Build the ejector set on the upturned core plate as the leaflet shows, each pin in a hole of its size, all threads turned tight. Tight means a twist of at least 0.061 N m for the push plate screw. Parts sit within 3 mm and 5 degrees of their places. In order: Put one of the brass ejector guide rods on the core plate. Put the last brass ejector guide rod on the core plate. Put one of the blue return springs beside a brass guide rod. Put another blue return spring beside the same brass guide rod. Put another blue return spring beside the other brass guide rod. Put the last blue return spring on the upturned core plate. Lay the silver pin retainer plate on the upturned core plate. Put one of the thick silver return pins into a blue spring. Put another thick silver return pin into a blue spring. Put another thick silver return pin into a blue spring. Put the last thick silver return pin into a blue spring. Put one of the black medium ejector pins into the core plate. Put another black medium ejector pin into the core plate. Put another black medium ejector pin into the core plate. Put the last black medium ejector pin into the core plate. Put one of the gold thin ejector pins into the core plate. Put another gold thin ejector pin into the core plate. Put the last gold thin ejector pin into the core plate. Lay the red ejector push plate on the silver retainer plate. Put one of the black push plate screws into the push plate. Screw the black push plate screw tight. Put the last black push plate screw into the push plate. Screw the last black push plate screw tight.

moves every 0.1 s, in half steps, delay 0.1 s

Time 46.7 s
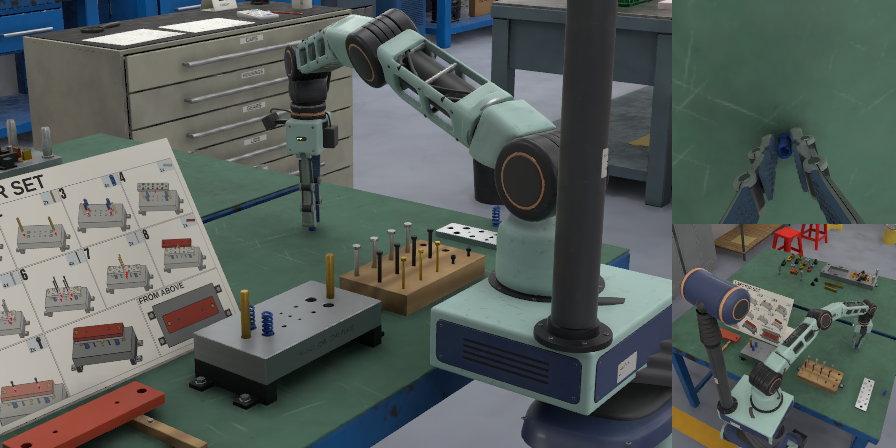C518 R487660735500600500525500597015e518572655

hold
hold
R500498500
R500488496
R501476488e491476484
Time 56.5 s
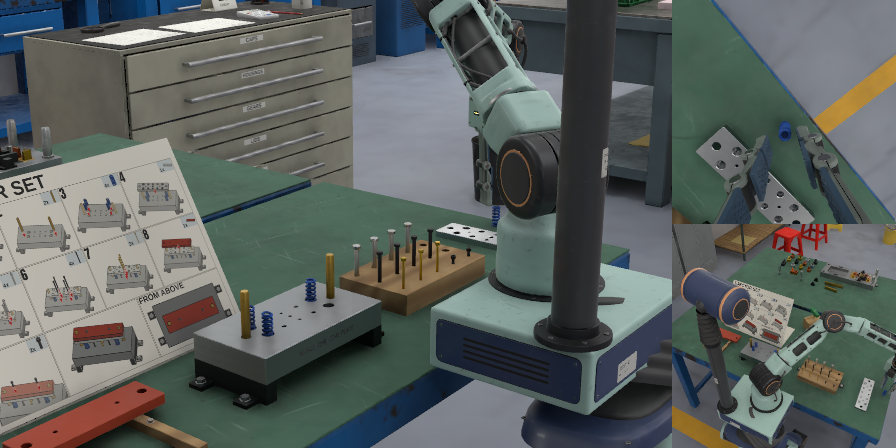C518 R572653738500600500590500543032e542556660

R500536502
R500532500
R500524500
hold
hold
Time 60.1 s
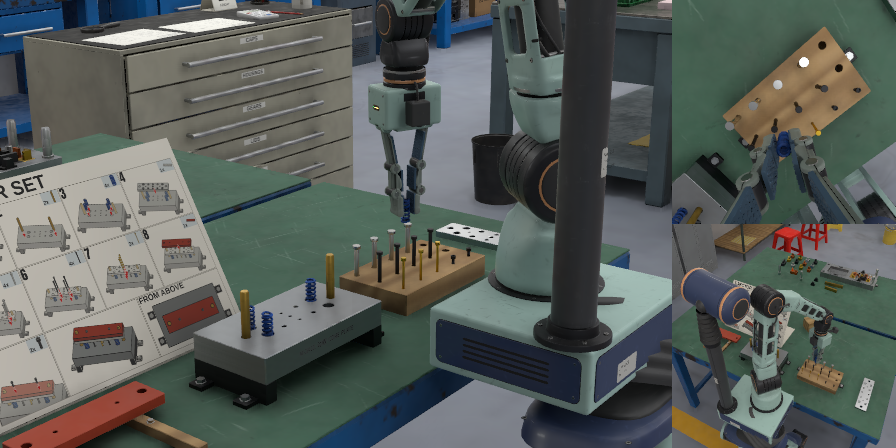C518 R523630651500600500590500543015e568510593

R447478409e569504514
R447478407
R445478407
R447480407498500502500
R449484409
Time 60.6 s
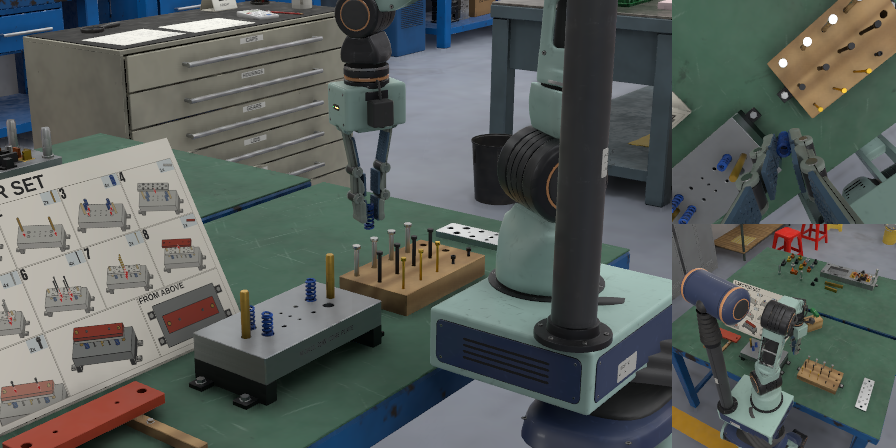C518 R508624626500600501590499543015e578511595

R449488411
R454504424
R467522444
R480536467
R487544481
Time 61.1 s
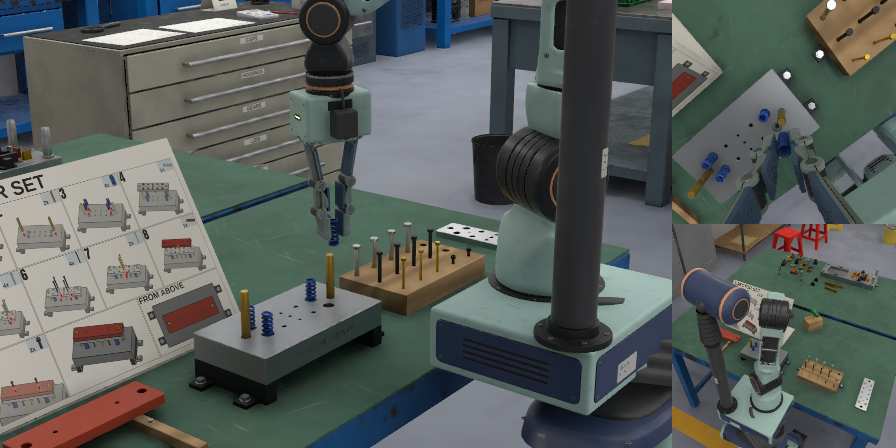C518 R497625607500600500590500543015e570510591

R492548492
R498548496
R500540500
R500532500
R500518500
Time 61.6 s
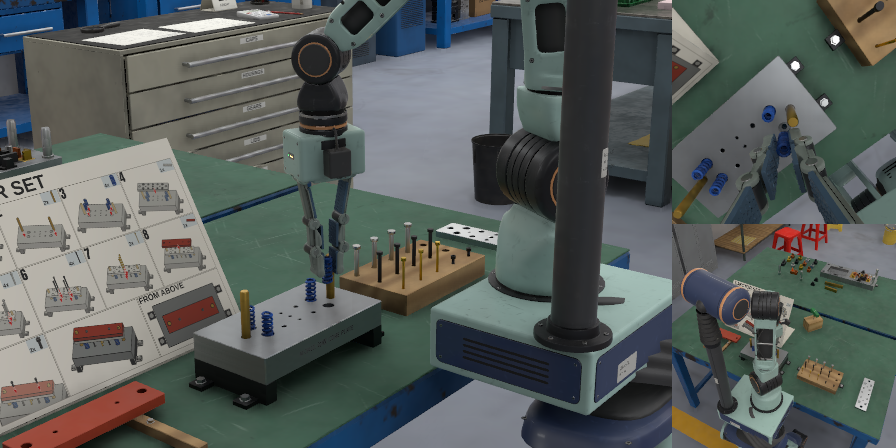C518 R496637605500600500590500543015e559510587

R500506500
hold
hold
R502510498
R504518496
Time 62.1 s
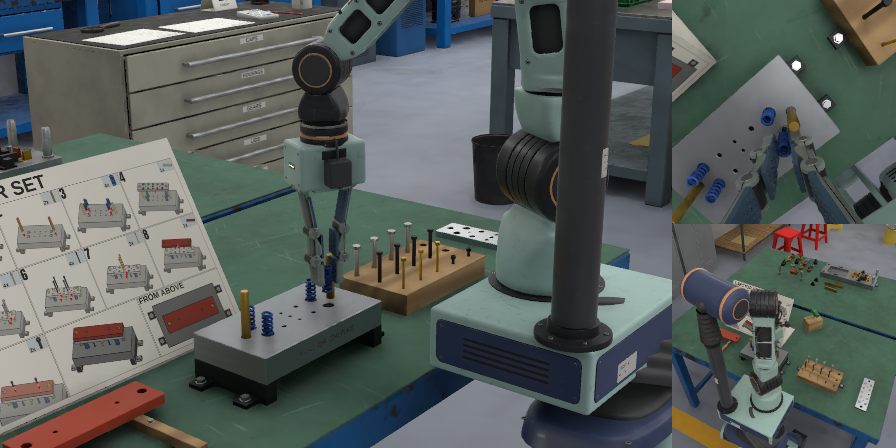C518 R496639605500600500590501543015e558510587

R502518498
R500514502
R498512502
R498510502
R500508502
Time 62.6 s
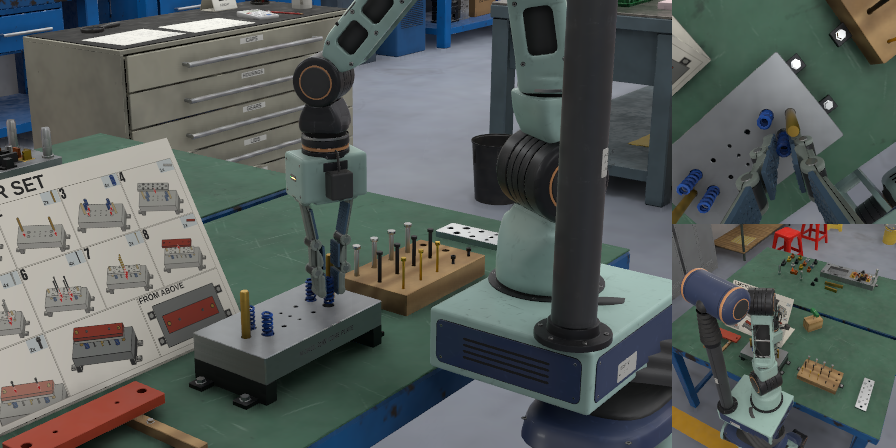C518 R496643605500600500590500543015e554511585

R500506500
R500504500
hold
hold
R500502500
R500504500500500500510
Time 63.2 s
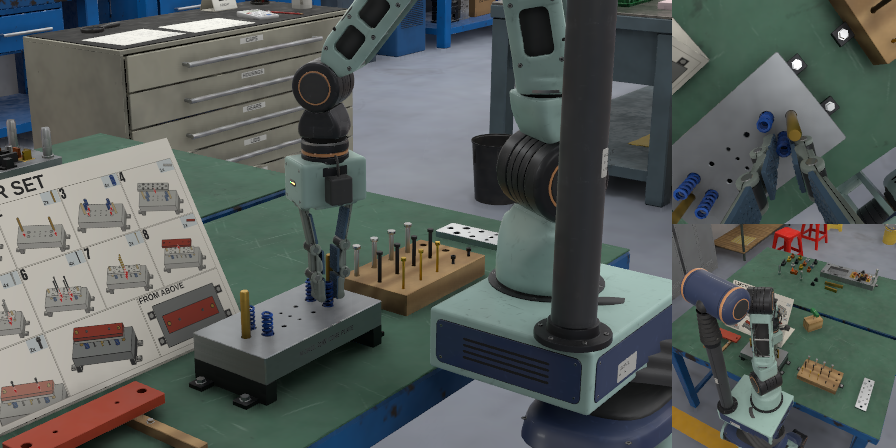C518 R496644605500600500590501543015e553511585

R500504500500500500508
hold
hold
R502498500
R502488500
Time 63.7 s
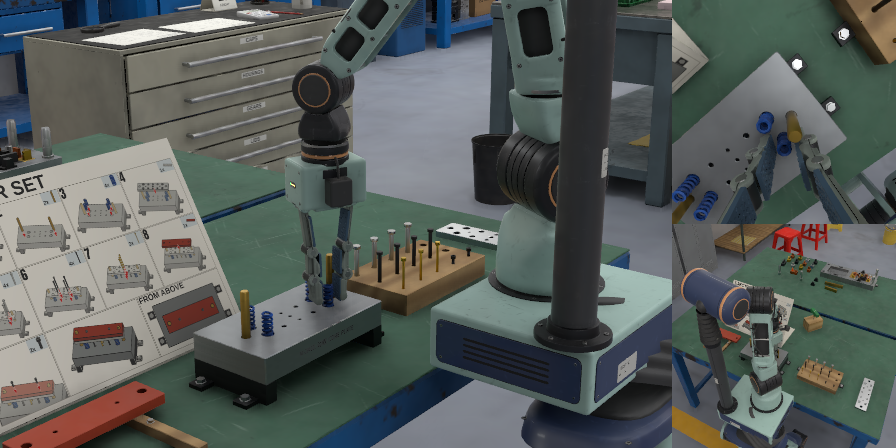C518 R496645605500600500590501543023e553511585

R500472500
R498448498
R500426500
R507412512
R519414527500496498500e578502538
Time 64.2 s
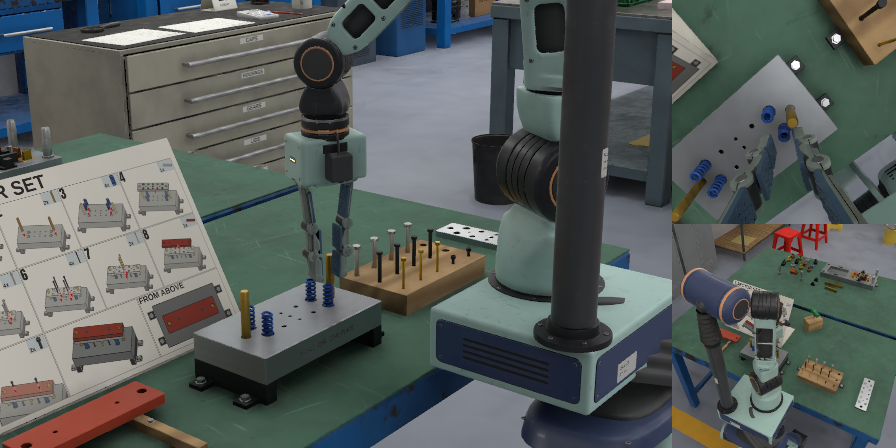C518 R496631605499600500590501543023e568510591

R535446552500494498500e562506535
R548480575500492498540
R556506585500490498540
R556518585500488498540
R558524585502490498540e512502507
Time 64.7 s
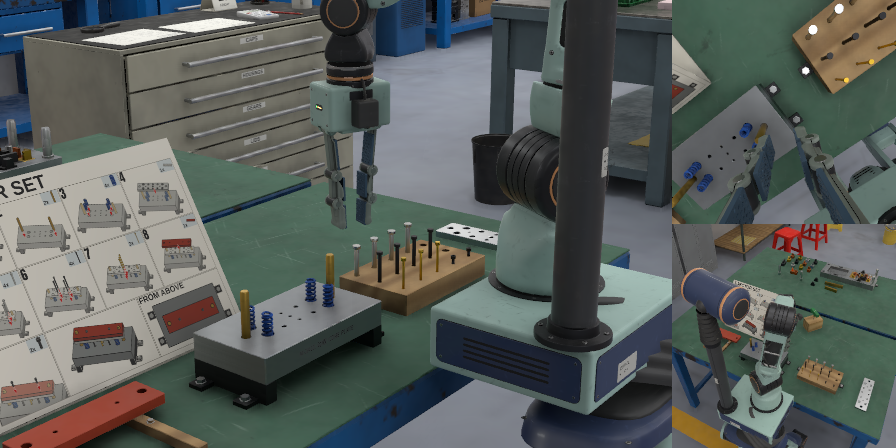C518 R508623622500600499587501550038e580511596

R556524585502490500532e506502506
R556522585502490500500e494500504
R556522585502490498500e478498501
R550520577502490498500
R546520571502490498500e429492482
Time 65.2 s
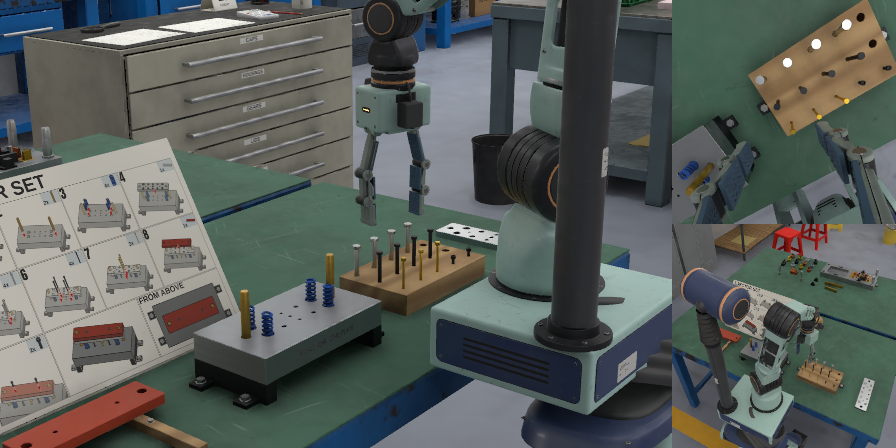C518 R523629645499600499582501558076e577511598

R539514558502494498500e372492453
R527510549504496500500e347502446
R520510541504496500500e379512476
R522512539502494498500e420516504
R524512537e449514517
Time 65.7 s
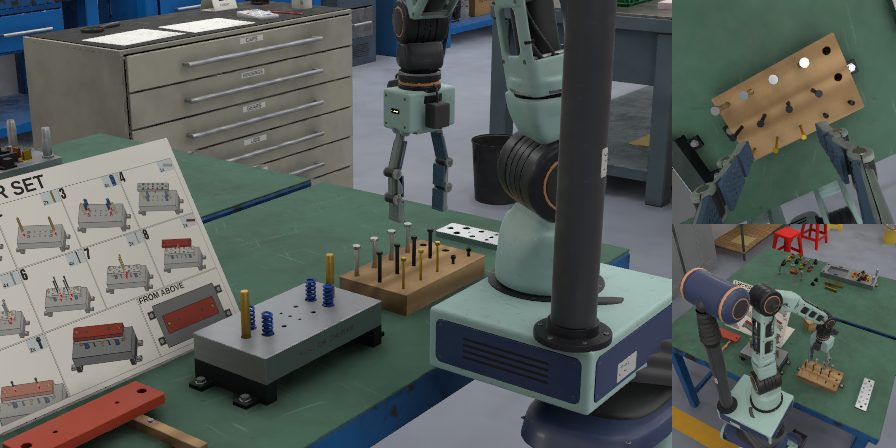C518 R532633659500600500578501562076e547512591

R530514546500494500500e454516532
R541518562500492500500e449522551
R550522575500492500500e452526568
R554522581500490500500e462530578
R556522583502490500500e474532583
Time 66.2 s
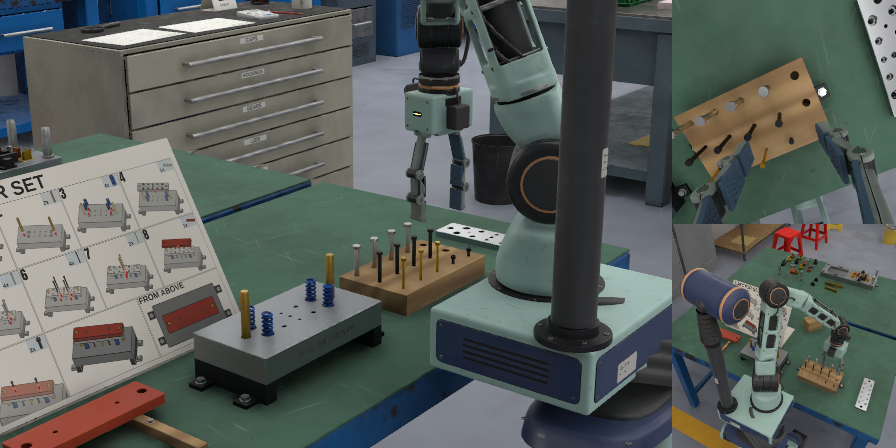C518 R542637675500600499574501567076e534519607

R556522583502490500500e484534583
R558522583502490500500e494538584
R558522585502490500500e504540584
R556524583502490500500e510542581
R554528583502490500500e516546579
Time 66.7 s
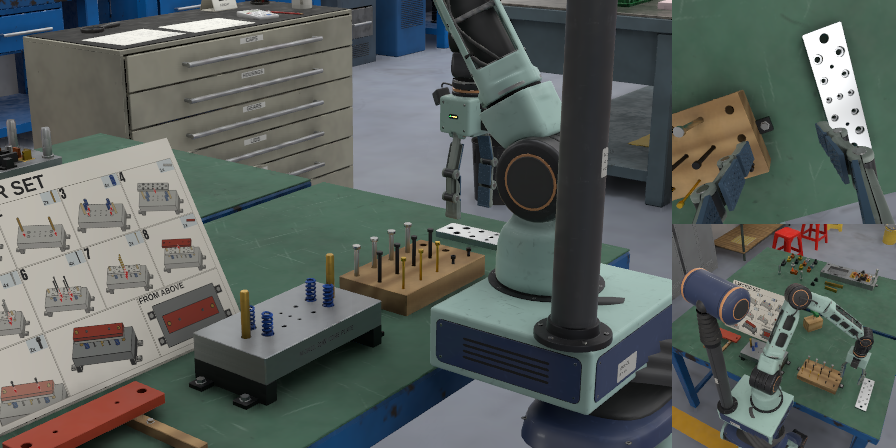C518 R558644699500600499567501574076e533531631

R544536570502492500500e516544569
R533550550502494500500e511540557
R519554527
R507542512
R502524504504500498500
